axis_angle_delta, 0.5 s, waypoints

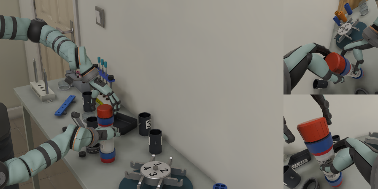R 478 -39 936, 23 83 -50, 96 -27 0, 41, tips 14 12 104, 18 66 105, 5 66 105. L 479 -30 1025, -1 1 -100, -77 63 1, 69, tips 12 2 104, 17 -80 105, 4 -80 105. Base. Camera 131 -1403 1712, 31 86 -41, 94 -34 -2

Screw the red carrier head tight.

right position: 0.0 0.0 -0.2; rotation: -0.60 0.80 -0.06 0.2; gripper: 2.6; thumb: 0.2 4.3 -1.7; index: -0.1 -2.9 -0.9; middle: -0.1 -1.5 -0.4
left position: 0.1 -0.1 0.1; rotation: 0.00 -0.01 1.00 59.8; gripper: 5.0; thumb: 0.0 -1.1 0.0; index: 0.0 1.1 0.0; middle: 0.0 0.9 0.0
base: 0.0 0.0 0.0
